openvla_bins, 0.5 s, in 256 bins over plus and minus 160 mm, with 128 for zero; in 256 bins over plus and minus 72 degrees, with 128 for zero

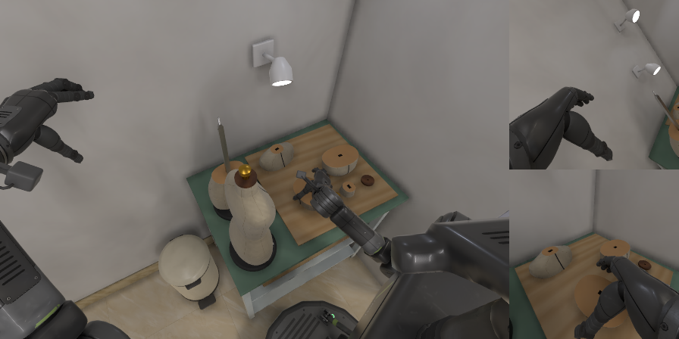R 185 55 970, -37 22 90, 61 -68 42, 96, tips 15 -21 118, 21 115 119, 4 115 120, -13 116 116, -28 113 96. L -315 -79 480, 12 4 99, -11 99 -3, 96, tips 15 12 123, 21 -106 124, 4 -106 125, -13 -107 122, -28 -104 102. Base. Camera 1640, -3 -60 -80

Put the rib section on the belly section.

136 129 128 129 137 141 255 128 128 128 128 128 128 128 128 128 128 128 128 128 128 128 128 128 128 128 128 128 255 128 128 128 128 128 128 128 128 128 128 128 128 128 128 128 128 128 128
